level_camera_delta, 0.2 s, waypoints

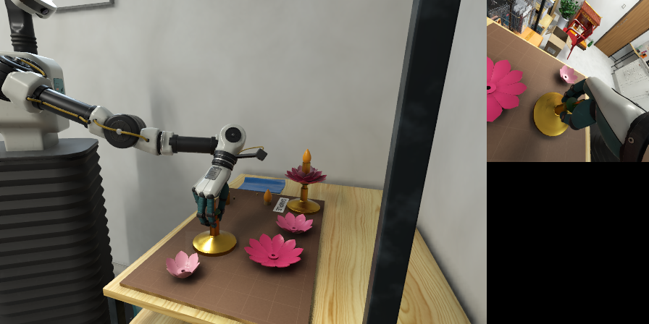R -69 326 639, 0 100 0, -52 0 -85, 18, tips 14 30 124, 24 62 125, 6 64 125, -10 43 56, -22 42 51. Base. Camera 407, 0 26 97, 100 -1 0

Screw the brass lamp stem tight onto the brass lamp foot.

R499500501500483500499t499499500i500501500m500501500r500500500l500500500 B500500500
